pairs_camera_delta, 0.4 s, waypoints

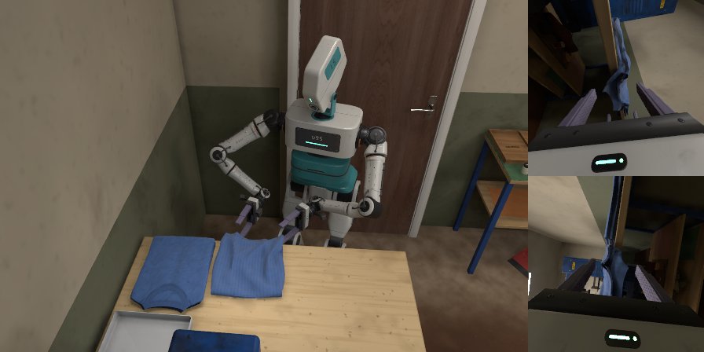R -112 247 1913, -40 58 -71, 2 78 63, 96. L 82 258 1894, -68 48 -56, -2 -78 -63, 96. Base. Camera 1387, -3 -77 -63

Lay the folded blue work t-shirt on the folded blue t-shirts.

R: position x=-17 y=+26 z=-39 rotation rx=+0.2 ry=+0.1 rz=-0.2 grip=+4 | L: position x=-25 y=+22 z=-34 rotation rx=+0.2 ry=+0.1 rz=-0.1 grip=+4 | base forward=+0 left=+0 turn_left=+0.0
